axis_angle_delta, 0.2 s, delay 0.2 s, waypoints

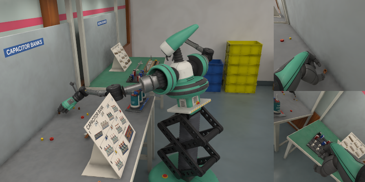R 523 -497 223, 1 0 -100, 76 65 1, 16, tips 15 25 124, 15 69 125, 6 44 74, -10 40 66, -21 39 59. L 674 609 40, 67 16 -72, 25 -97 2, 14, tips 15 -26 125, 15 -67 125, 6 -44 74, -10 -40 66, -21 -39 60. Base. Camera -856 1372 784, 66 -67 -36, -72 -69 -3

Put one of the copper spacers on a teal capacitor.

right position: 0.1 0.0 -0.1; rotation: 0.05 0.27 0.96 0.3; gripper: 1.6; thumb: 0.0 0.0 0.0; index: 0.0 0.0 0.0; middle: 0.0 0.0 0.0; ring: 0.0 0.0 -0.1; little: 0.0 0.0 0.0
left position: 1.1 0.2 -1.5; rotation: 0.58 0.54 -0.61 0.5; thumb: 0.0 0.0 0.0; index: 0.0 -0.1 -0.1; middle: 0.0 0.0 0.0; ring: 0.0 0.0 -0.1; little: 0.0 0.0 -0.1
base: 0.0 0.0 0.0
